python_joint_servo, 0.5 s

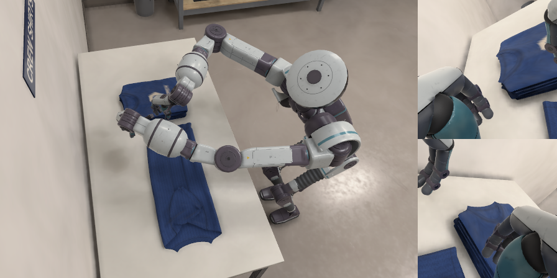R joints 137 50 -96 108 -117 104 -71, 772 -286 137, -1 0 -100, 56 -83 0, 40, tips 21 28 153, 30 88 155, 5 89 154. L joints 121 -6 -60 35 83 -73 -36, 952 -222 144, 0 0 -100, -32 95 0, 39, tips 21 -28 153, 30 -88 155, 5 -88 155. Torso joints 290. Base. Camera 926 817 1509, -21 -54 -82, -96 28 6
right.servo_j([2.383, 0.876, -1.677, 1.892, -2.043, 1.820, -1.234])
right.gripper.move(0.040)
right.move_thumb(0.021, 0.028, 0.153)
right.move_index(0.030, 0.088, 0.155)
right.move_middle(0.005, 0.089, 0.154)
left.servo_j([2.119, -0.107, -1.044, 0.612, 1.451, -1.267, -0.620])
left.gripper.move(0.039)
left.move_thumb(0.021, -0.028, 0.153)
left.move_index(0.030, -0.088, 0.155)
left.move_middle(0.005, -0.088, 0.155)
torso.move(0.290)
base.move(0.000, 0.000, 0.000)

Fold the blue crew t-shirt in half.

right.servo_j([2.384, 0.875, -1.677, 1.892, -2.043, 1.822, -1.233])
right.move_index(0.030, 0.089, 0.155)
right.move_middle(0.006, 0.088, 0.154)
left.servo_j([2.119, -0.106, -1.044, 0.615, 1.451, -1.267, -0.619])
left.gripper.move(0.040)
left.move_index(0.030, -0.087, 0.155)
base.move(-0.002, 0.027, -0.034)
